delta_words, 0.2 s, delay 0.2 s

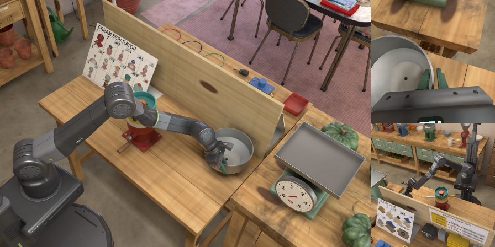R 247 1338 886, 50 85 -16, -30 0 -95, 18. Base. Camera 1423, 4 76 64, 100 -6 0

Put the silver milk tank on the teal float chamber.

R up 4 close 18 B500500500
